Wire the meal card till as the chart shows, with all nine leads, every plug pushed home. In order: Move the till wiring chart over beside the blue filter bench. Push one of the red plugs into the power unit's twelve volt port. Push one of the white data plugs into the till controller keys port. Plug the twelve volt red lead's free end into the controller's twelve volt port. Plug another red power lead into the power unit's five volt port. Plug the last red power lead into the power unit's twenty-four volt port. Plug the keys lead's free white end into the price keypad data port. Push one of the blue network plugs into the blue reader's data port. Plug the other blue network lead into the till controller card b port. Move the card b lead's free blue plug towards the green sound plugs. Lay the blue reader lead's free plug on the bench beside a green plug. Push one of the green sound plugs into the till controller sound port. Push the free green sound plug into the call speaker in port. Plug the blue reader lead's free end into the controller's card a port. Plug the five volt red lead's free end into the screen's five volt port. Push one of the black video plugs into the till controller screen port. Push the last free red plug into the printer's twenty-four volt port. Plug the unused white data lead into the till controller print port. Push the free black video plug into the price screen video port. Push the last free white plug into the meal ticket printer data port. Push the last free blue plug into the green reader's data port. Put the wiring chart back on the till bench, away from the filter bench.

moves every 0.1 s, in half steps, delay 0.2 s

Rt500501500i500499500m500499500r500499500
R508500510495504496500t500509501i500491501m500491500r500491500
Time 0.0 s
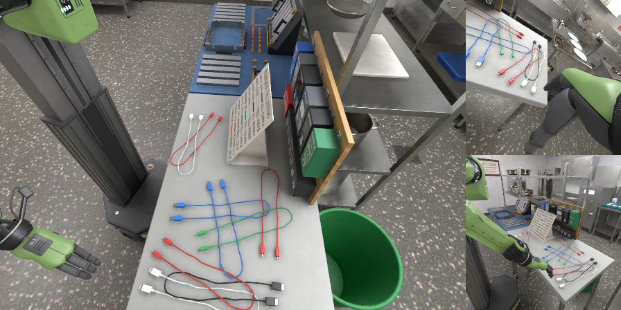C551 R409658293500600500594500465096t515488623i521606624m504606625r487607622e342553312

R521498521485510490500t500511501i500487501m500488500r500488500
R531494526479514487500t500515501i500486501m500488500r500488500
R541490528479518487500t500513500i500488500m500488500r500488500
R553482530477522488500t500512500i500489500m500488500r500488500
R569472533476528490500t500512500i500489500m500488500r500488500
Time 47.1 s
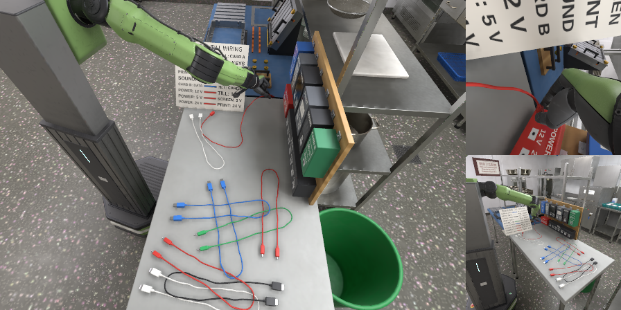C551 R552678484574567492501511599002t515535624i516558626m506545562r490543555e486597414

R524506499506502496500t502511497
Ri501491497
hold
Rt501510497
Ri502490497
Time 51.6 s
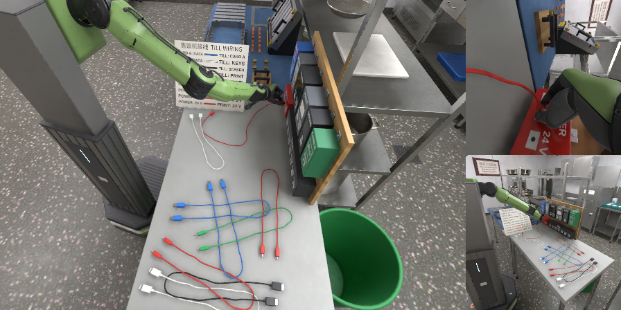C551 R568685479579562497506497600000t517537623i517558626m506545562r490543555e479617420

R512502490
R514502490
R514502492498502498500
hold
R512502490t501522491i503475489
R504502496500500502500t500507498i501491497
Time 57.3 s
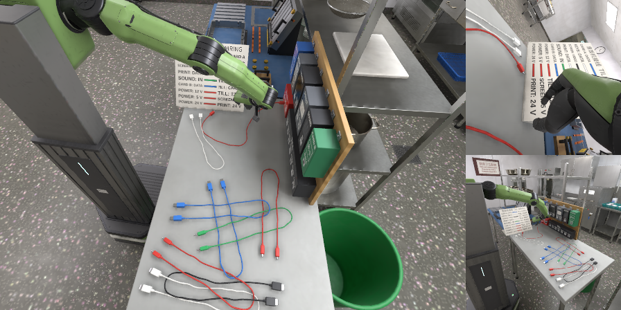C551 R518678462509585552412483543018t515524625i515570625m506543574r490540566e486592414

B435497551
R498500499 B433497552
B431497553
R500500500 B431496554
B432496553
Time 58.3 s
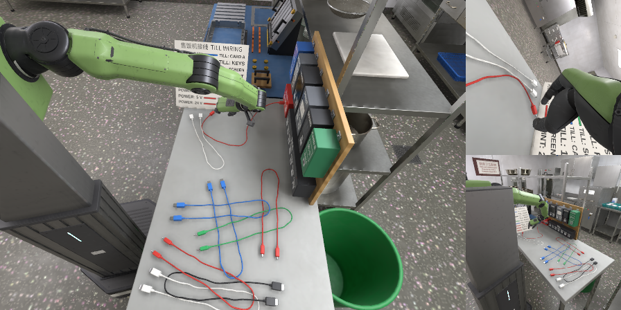C551 R497678448489585551402483506018t515524625i515570625m506543574r490540566e486592392

B463499528
B471499522
R500500500 B479499516
R500500500 B488499510
hold
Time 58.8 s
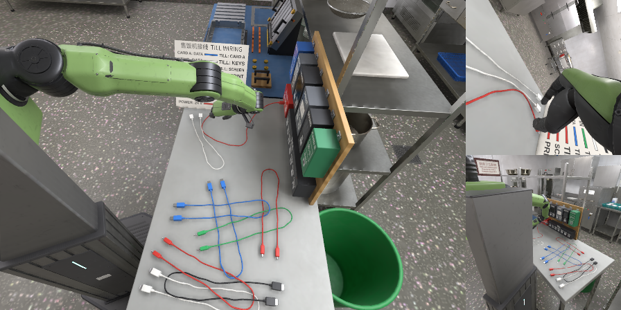C551 R493677443483585550402483496018t515524625i515570625m506543574r490540566e488592386

hold
hold
R500500500
hold
hold
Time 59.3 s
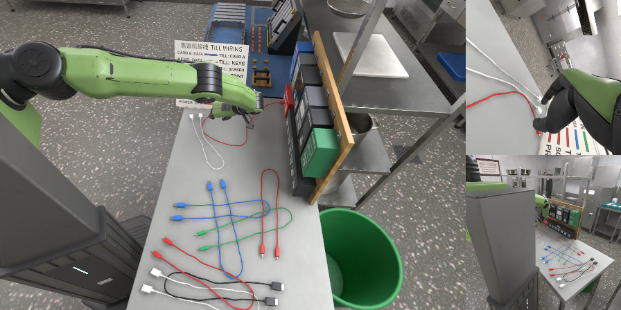C551 R493678442483585550402483495018t515524625i515570625m506543574r490540566e488592385

hold
R482508516504500498500 B500500500
R466518528508502497500
R457520531508502497500
R455516531511500497500
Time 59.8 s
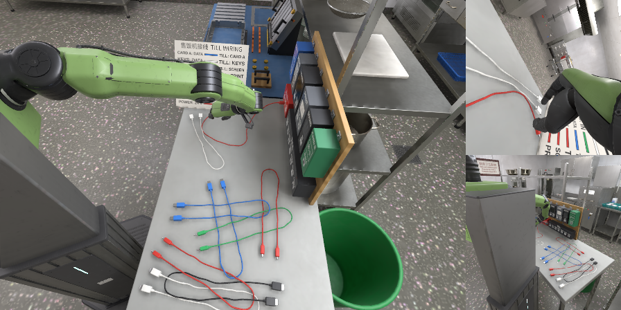C551 R491678443483584551402484494018t515524625i515570625m506543574r490540566e488592385

R453512533513500498500
R453510533511500500500
R452510532511502497500
R454514529511504497500
R458522524512508492500
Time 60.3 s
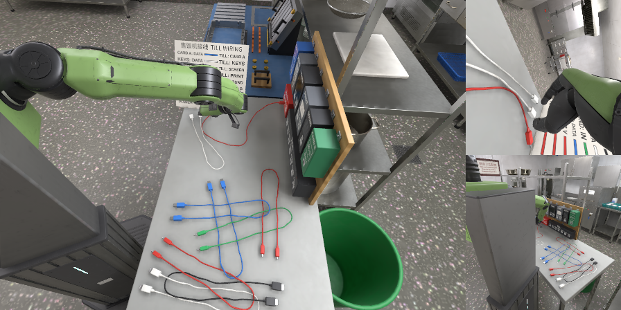C551 R479682452485579559401486494018t515524625i515570625m506543574r490540566e487594385

R467528518511510488500
R482518511505508491500
R494506503
hold
hold
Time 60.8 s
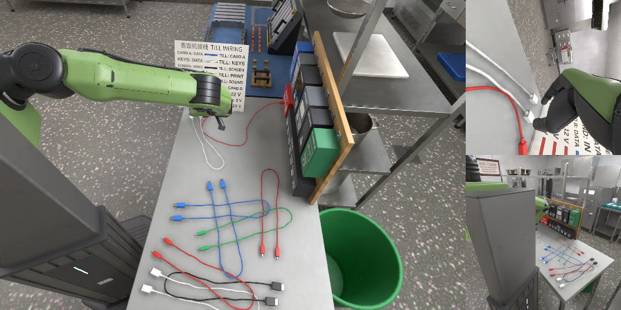C551 R470688459495574567400494499018t515524625i515570625m506543574r490540566e487598382

R503478503502490504500
R505456507503478508500
R505448507505476510500
R506454505503478508500
R503470503503488506500
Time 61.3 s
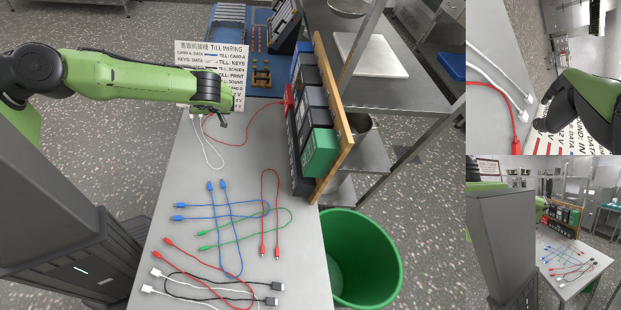C551 R470683459488573567401491492018t515524625i515570625m506543574r490540566e487596385

R500490500501496501500
hold
hold
hold
R500510500e500512500
R500526500e500528500
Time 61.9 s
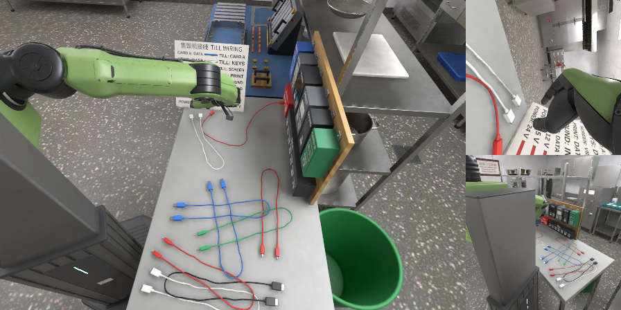C551 R471677460478571567403487481018t515524625i515570625m506543574r490540566e487593388

R500540500e500540500
R499542501e500544500
R499534501e500536500
R500518500e500522500
R500504500
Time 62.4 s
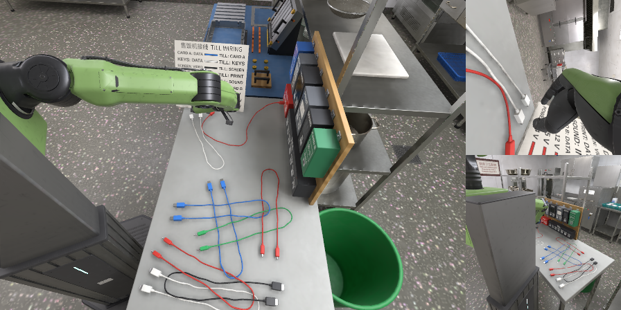C551 R470685460478571567403487481018t515524625i515570625m506543574r490540566e487602388

hold
hold
hold
R497508500503500497500
R496512499505500494500
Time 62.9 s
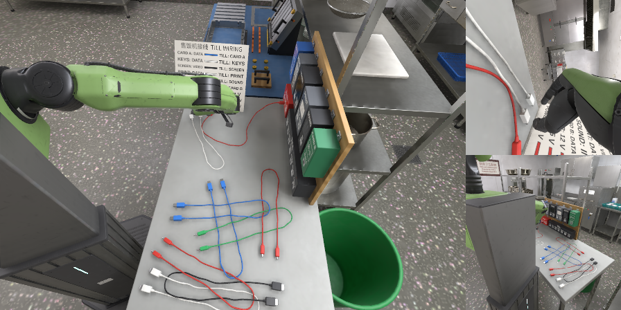C551 R470686460478571567403488481018t515524625i515570625m506543574r490540566e487603388

R496508499
hold
hold
hold
R497512506497506494500t500503500i500499500
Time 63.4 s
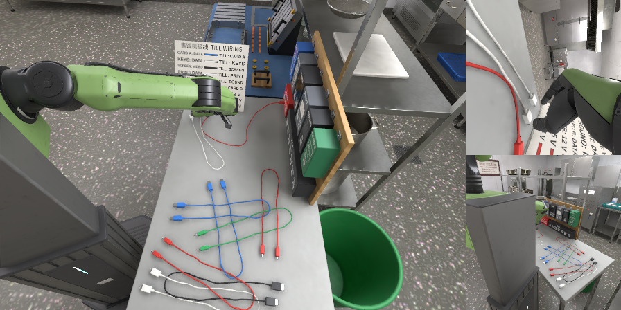C551 R470688460480570568402491481018t515524625i515570625m506543574r490540566e487603387

R495522512495514490500t500508498i500494499m500500499r500500499
R492526512501514490500t500503500i500499500m500501500r500500501
R495526509510510490500t500507499i500494499m500500499r500500499
R496522504512506492500t500498501i500500501m500500501r500500501
R499518501510506495500t500503499i500496499m499500500r500500499
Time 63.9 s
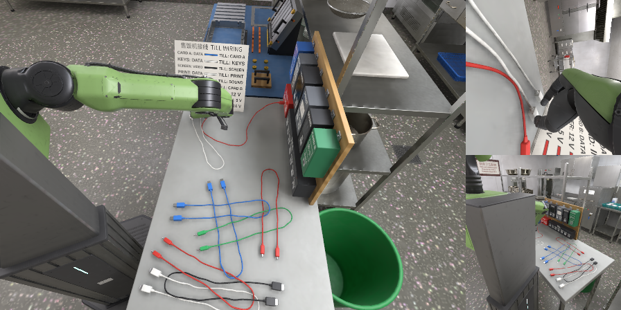C551 R469693462491571570401497490012t515529624i515567625m507544574r490540566e487604386

R499514501507504495500t501508498i501492498m500500497r500500498
R499510501506502497500t501515496i502485496r500500497
Rm500500497r500500497
R500504500t501510497i501491498m500500497r500500497
Rt502512497i501490497m500500497r500500497
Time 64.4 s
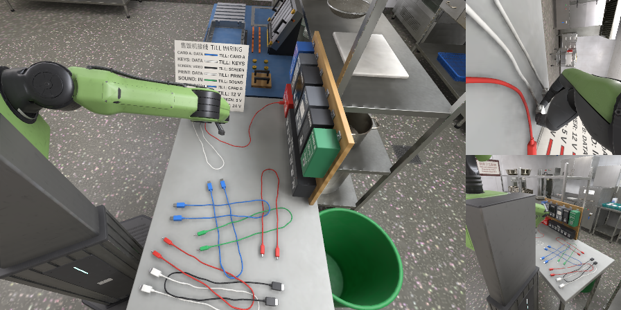C551 R469696463497565576400502494003t515533623i516561624m506543570r490540563e487609382

Rm500500497r500500497
Rt503514496i502489497m500500497r500501497
Rm500500497r500501497
Rt503514495i502488496m500500497
R500500500497500500500t504522491i504481492m500501498r500501498
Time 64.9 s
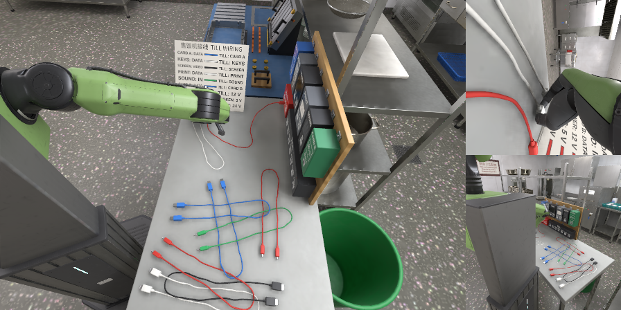C551 R469696463496565576400502494003t515533624i516560624m507544566r490541558e487609382

R501496499493498502500t504524490i504479491
R501484499489494506500i504478491m500501499r500501499
R503470500485492508500r500501499
R501460501482490511500t504523491i498477490
R501458501482490511500t509520492i491479489
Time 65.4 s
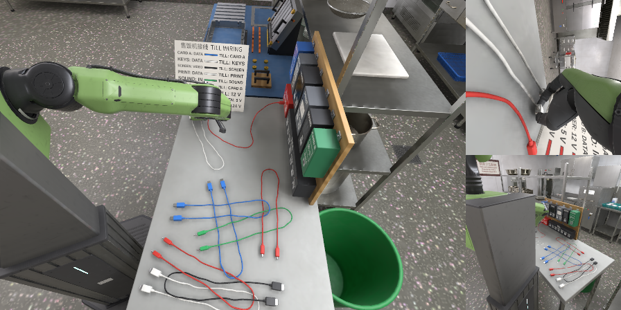C551 R469694463492569572400498491001t513536623i526559625m507545563r490542556e487607384

R501468501488492508500t508517493i489485493
Ri493481491
Rt509521492i501478490
hold
Rt505522491
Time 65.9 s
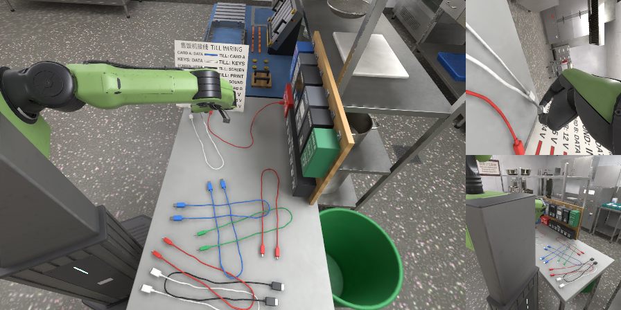C551 R469687463483576563402491485002t510536623i518560625m507545563r490543555e487600391

Ri492483492
Rt510516494
Ri492483492
Rt514517494i500477490
hold
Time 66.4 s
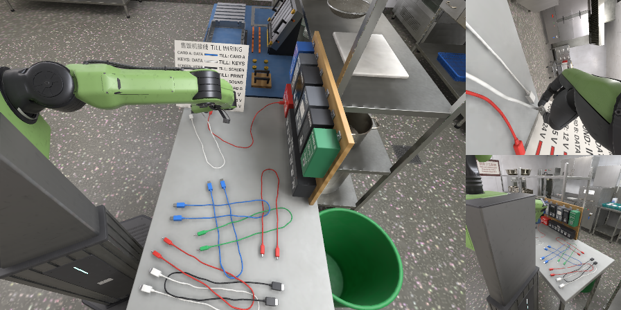C551 R469687463483576563402491485000t503540621i518560625m507545563r490543555e487600391

R501490496499498504500t508524490
R502476489496492513500t505524490
R503468479495488517500
R505466472494488521500
R506466464494488524500t507522491
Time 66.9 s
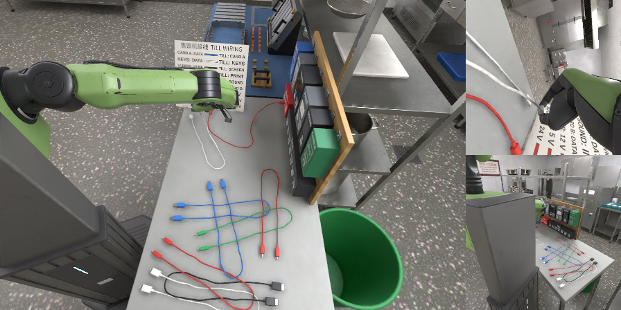C551 R469684461476576561403484481001t506537622i516561625m507545563r490543555e487600391

R507466460495488526500
R507466460497488524500
R506464462495488523500
R504464466494490521500
R505466472495492520500t510521492
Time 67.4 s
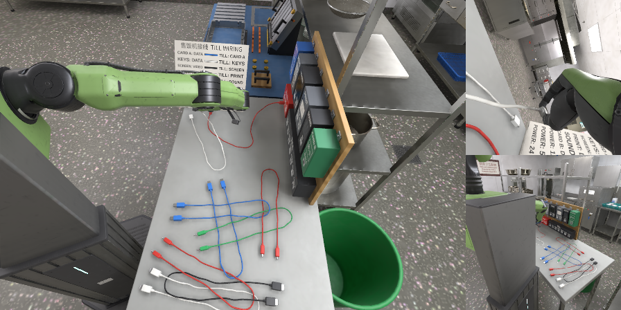C551 R471673450451570552413460471000t501538621i517559624m507545563r490543555e487602389

R504476481496494513500
hold
hold
hold
hold
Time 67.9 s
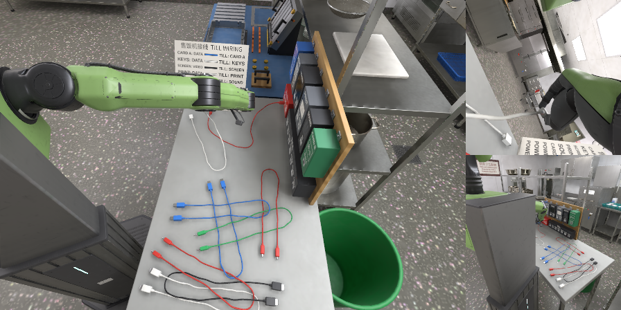C551 R471668446442566548419451468000t499539620i517557624m507545563r490543555e487604388

B501500499
B507500494
Rt512520493i503481491 B517500486
B529499476
R499500504 B540499467
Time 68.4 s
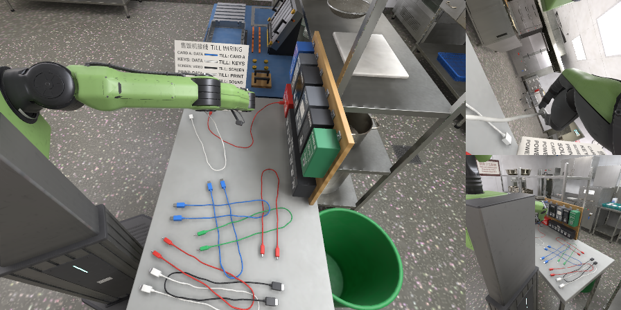C551 R472668446442566548418451469000t498539620i517557624m507545563r490543555e487604389

B549498461
R499500502 B556498455
R500502500t519521494i503480491 B561497451
B564497448
B565497447
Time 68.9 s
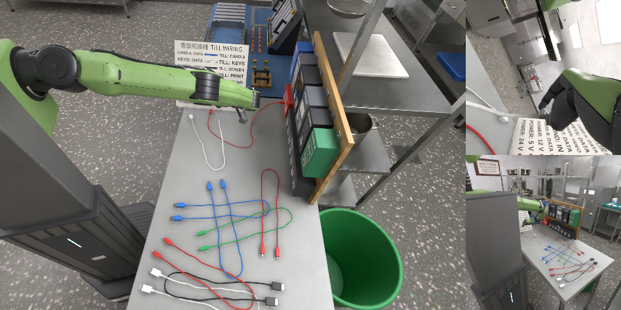C551 R480668456451566557414451483000t497539620i517555623m507545563r490543555e486604397

B564497448
B560497450
B554497455
B547498462
B538499470
